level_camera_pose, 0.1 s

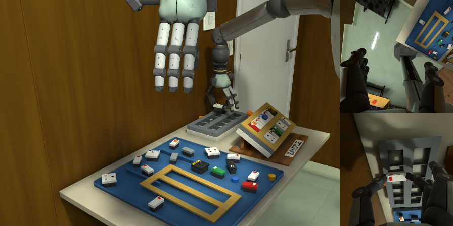R 211 512 1459, 0 100 -1, 78 0 -62, 39, tips 0 -29 144, 23 78 144, 0 27 146, -23 78 144. L 22 142 585, 0 100 0, 28 0 96, 126, tips 0 76 145, 23 -74 147, 0 -74 147, -23 -74 147. Base. Camera 598, -1 35 94, 100 2 0
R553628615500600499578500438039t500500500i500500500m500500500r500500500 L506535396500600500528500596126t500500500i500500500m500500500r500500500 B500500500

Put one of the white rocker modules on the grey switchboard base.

R553628614500600499578500438024t500520494m500472490
